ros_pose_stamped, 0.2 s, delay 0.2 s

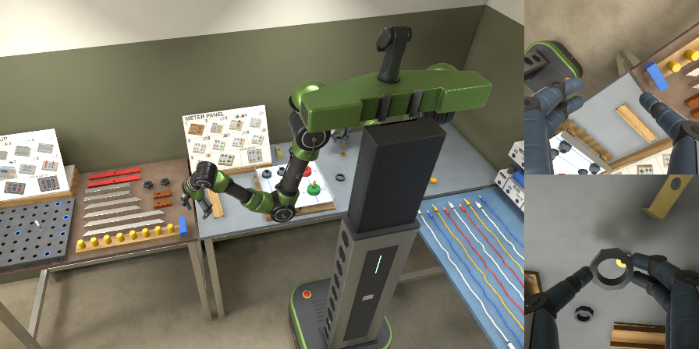R 641 -158 106, 0 0 -100, 19 -98 0, 41, tips 0 -29 144, 12 29 146, -12 29 146. L 151 635 261, 0 0 -100, 67 74 0, 64, tips 0 41 145, 12 -40 146, -12 -40 146. Base. Camera -931 596 1423, 72 -15 -68, -22 -98 -2
right_pose: {position: {x: 0.6407, y: -0.1575, z: 0.1059}, orientation: {x: 0.995, y: 0.095, z: -0.002, w: 0.002}}
right_gripper: {position: 0.0408}
right_thumb: {thumb_x: 0.0000, thumb_y: -0.0289, thumb_z: 0.1442}
right_index: {index_x: 0.0115, index_y: 0.0292, index_z: 0.1462}
right_middle: {middle_x: -0.0115, middle_y: 0.0288, middle_z: 0.1463}
left_pose: {position: {x: 0.1512, y: 0.6351, z: 0.2610}, orientation: {x: -0.360, y: -0.933, z: 0.001, w: 0.002}}
left_gripper: {position: 0.0637}
left_thumb: {thumb_x: 0.0000, thumb_y: 0.0410, thumb_z: 0.1452}
left_index: {index_x: 0.0115, index_y: -0.0399, index_z: 0.1465}
left_middle: {middle_x: -0.0115, middle_y: -0.0399, middle_z: 0.1464}
base: {forward: 0.0000, left: 0.0000, turn_left: 0.000}

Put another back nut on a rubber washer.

right_pose: {position: {x: 0.6094, y: -0.0209, z: 0.1118}, orientation: {x: 0.973, y: 0.229, z: -0.001, w: -0.003}}
right_gripper: {position: 0.0258}
right_thumb: {thumb_x: 0.0000, thumb_y: -0.0082, thumb_z: 0.1381}
right_index: {index_x: 0.0115, index_y: 0.0103, index_z: 0.1411}
right_middle: {middle_x: -0.0115, middle_y: 0.0103, middle_z: 0.1412}
left_pose: {position: {x: 0.1512, y: 0.6351, z: 0.2611}, orientation: {x: -0.360, y: -0.933, z: 0.001, w: 0.001}}
left_gripper: {position: 0.0640}
left_thumb: {thumb_x: 0.0000, thumb_y: 0.0412, thumb_z: 0.1452}
left_index: {index_x: 0.0115, index_y: -0.0397, index_z: 0.1465}
left_middle: {middle_x: -0.0115, middle_y: -0.0397, middle_z: 0.1464}
base: {forward: 0.0001, left: -0.0001, turn_left: 0.000}
